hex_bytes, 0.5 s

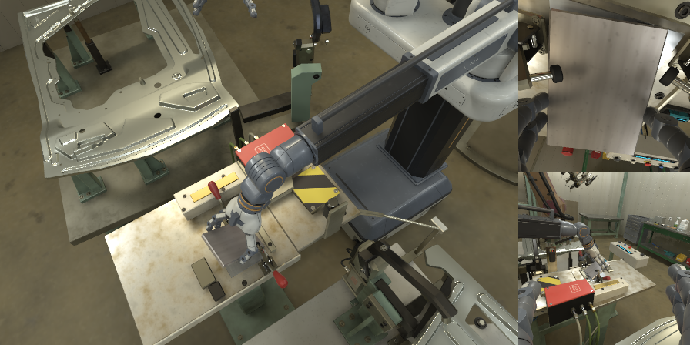R -130 527 830, -3 18 -98, -98 -19 -1, 126, tips 0 -75 146, 12 74 147, -12 74 147. L -134 802 293, -41 86 -29, 66 6 -75, 96, tips 0 49 146, 12 -61 146, -12 -68 148. Camera 863, -7 85 53, 100 8 0

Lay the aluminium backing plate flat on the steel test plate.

80080080080080080000080080080080080080080080080082D84C93E81B77D7F75B6800800800800800800800800800
